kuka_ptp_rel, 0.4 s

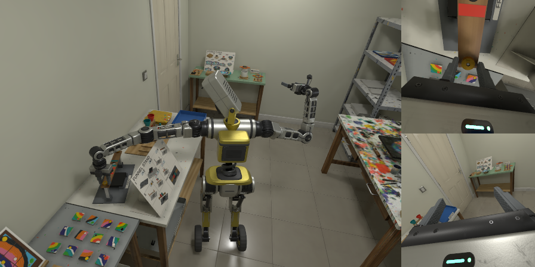R joints 20 69 53 110 -83 82 6, 361 -441 1326, 94 33 -9, 31 -94 -13, 110. L joints 98 99 78 34 94 91 -141, -200 736 938, 0 0 -100, -14 -99 0, 42. Torso joints 394. Base. Camera -1187 247 1929, 83 -4 -55, -3 -100 3

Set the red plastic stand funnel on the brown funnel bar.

R: PTP_REL {A1 0.01, A2 0.06, A3 -0.03, A4 0.02, A5 0.01, A6 -0.04, A7 0.05}
L: PTP_REL {A1 -6.01, A2 -9.03, A3 -1.59, A4 13.80, A5 5.12, A6 8.20, A7 -1.21}
L: GRIP(80.3)
